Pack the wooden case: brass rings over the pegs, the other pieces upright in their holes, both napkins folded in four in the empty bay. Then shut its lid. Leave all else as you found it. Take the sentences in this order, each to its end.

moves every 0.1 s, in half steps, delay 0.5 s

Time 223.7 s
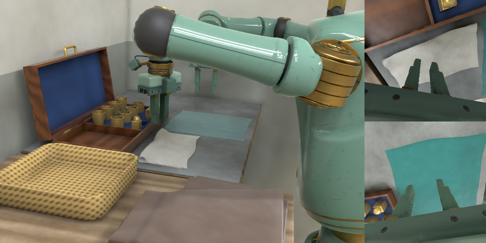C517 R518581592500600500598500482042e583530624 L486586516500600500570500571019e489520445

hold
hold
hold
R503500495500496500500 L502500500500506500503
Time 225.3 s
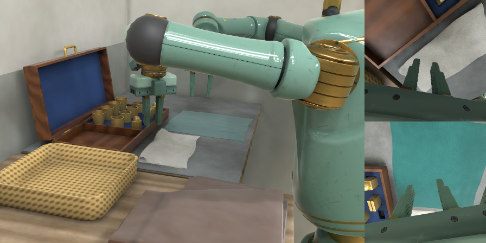C517 R518581582499600505600501505042e577529621 L484586515500600500592500539025e487524443

R507500474504482501500 L503500504500536500500
R507500474504480501500 L502500502500534500500
R507502474504480501500 L502500502502534500500
R505502474504482501500 L502500502502534502500
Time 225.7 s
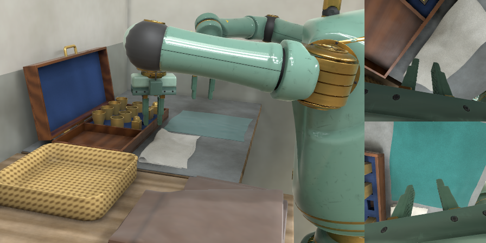C517 R519582576497600508598502518042e575528620 L484586516500600500599500515028e487527444

R504500472504482501500 L502502502500534502503
R504500472504482501500 L503502504500536500500
R504502472504482501500 L503502504500536500500
R504502472504480501500 L503502504500534500500
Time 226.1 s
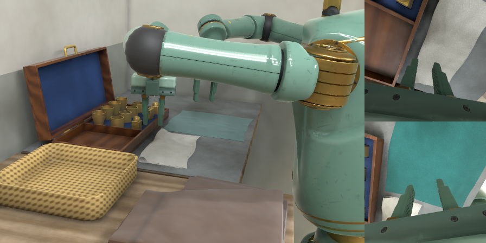C517 R520582571495599511595502532042e572528618 L485587516500600500599500489028e487529444

R504502471504480501500 L503502504500534502500
R505502466505480503500 L503502504500534502500
R504504462503480504500 L502502502499536504503
R502506461503478504500 L500502502499536504500
